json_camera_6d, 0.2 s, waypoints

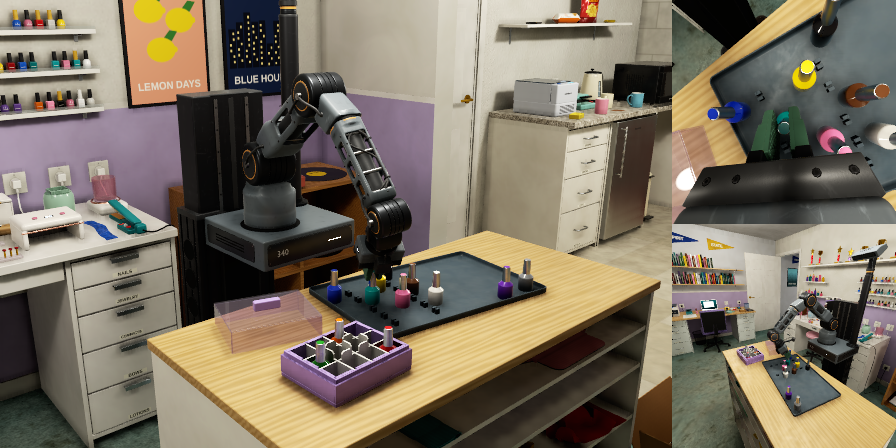R 82 103 1483, -13 61 78, 97 -7 22, 15. Base. Camera 622, 0 -95 -30
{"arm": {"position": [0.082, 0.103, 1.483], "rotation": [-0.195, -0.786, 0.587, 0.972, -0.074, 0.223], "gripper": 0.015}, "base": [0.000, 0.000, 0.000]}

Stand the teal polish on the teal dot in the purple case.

{"arm": {"position": [0.081, 0.065, 1.471], "rotation": [-0.195, -0.785, 0.588, 0.972, -0.074, 0.223], "gripper": 0.000}, "base": [0.000, 0.000, 0.000]}
